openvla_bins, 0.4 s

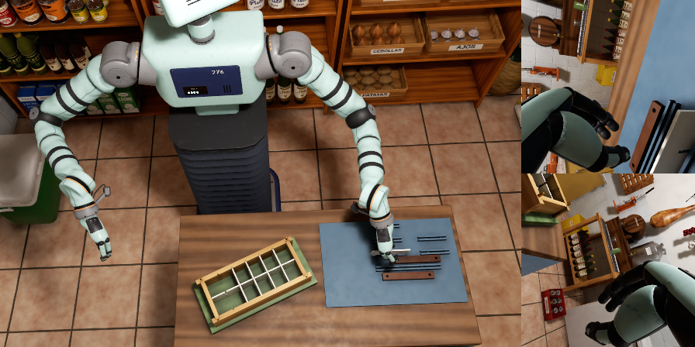R -444 219 1352, -11 77 63, 58 57 -59, 24, tips 13 21 105, 18 57 105, 3 57 105. L 385 226 1402, 54 42 73, 8 -89 45, 20, tips 13 -23 105, 18 -56 106, 3 -56 106. Base. Camera 1487, -4 -45 -89

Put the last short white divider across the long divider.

128 128 128 128 128 128 76 128 128 128 128 128 128 128 128 128 155 126 154 127 120 110 65 128 128 128 128 128 128 128 128 128 128 128 128
